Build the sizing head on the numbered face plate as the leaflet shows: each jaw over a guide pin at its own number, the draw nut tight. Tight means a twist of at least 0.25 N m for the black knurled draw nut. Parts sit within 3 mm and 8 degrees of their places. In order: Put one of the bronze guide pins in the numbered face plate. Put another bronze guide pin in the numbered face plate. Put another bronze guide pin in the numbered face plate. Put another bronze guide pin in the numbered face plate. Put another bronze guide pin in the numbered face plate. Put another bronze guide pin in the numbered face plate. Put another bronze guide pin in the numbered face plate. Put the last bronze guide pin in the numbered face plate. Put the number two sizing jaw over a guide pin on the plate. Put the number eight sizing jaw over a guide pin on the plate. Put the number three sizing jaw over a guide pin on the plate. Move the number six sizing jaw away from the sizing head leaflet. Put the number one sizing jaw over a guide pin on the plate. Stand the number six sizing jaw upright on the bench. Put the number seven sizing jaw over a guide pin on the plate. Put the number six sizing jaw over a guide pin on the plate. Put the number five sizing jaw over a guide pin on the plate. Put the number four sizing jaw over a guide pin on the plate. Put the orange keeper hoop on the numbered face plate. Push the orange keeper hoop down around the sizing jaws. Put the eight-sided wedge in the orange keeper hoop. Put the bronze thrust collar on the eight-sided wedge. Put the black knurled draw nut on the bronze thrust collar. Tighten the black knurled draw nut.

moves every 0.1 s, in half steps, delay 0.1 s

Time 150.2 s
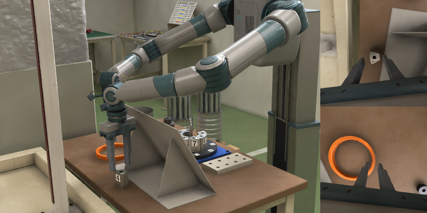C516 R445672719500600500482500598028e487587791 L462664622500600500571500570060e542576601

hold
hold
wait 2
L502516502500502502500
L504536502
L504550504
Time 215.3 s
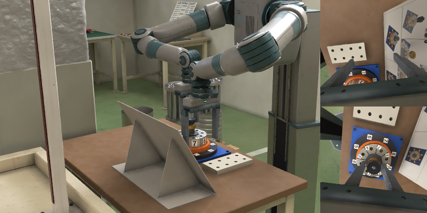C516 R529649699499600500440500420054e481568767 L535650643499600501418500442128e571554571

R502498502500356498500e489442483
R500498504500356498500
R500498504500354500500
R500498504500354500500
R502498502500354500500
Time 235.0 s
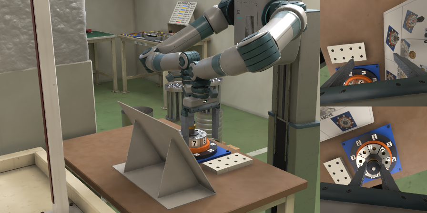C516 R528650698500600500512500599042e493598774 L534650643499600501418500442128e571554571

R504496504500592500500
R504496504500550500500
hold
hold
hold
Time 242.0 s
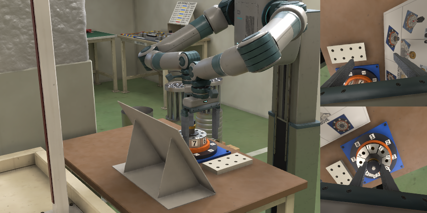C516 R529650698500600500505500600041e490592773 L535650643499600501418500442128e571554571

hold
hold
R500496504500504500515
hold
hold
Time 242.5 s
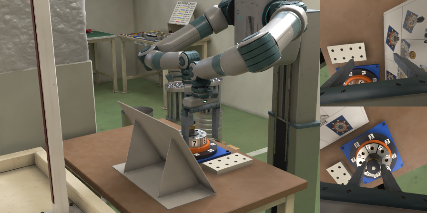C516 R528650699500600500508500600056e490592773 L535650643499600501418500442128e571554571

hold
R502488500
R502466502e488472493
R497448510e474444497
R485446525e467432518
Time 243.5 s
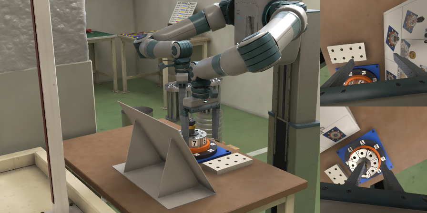C516 R519641714500600500508500600056e484579792 L534650643499600501418500442128e571554571

R439526629
R439528629e536474656
R441528627e548480652
R446526619e553486635
R455524603e550486612
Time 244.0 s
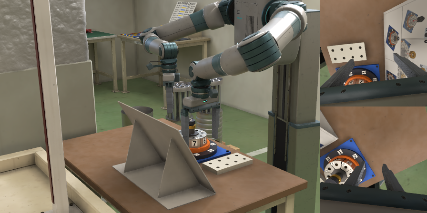C516 R505648742500600500508500600056e492576824 L535650643499600501418500442128e571554571

R466518576
R480510543
hold
hold
hold
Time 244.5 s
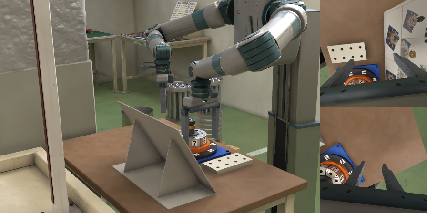C516 R502650750500600500508500600056e497574834 L534650643499600501418500442128e571554571

hold
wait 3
R504498498
hold
hold
hold
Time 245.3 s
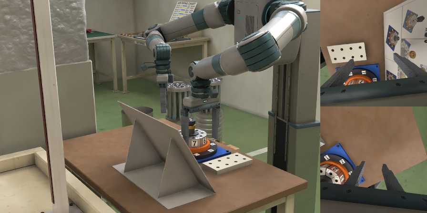C516 R502650749500600500508500600056e497574834 L534649643499600501418500442128e571554571

R502498502
hold
hold
hold
hold
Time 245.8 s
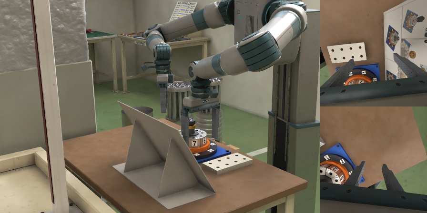C516 R502649750500600500508500600056e497574834 L534649643499600501418500442128e571554571

hold
hold
hold
hold
hold
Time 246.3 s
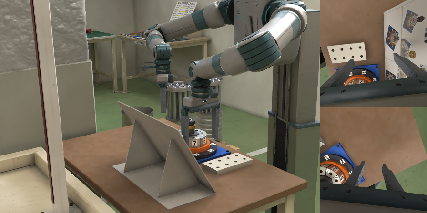C516 R502649750500600500508500600056e497574834 L534649643499600501418500442128e571554571

done
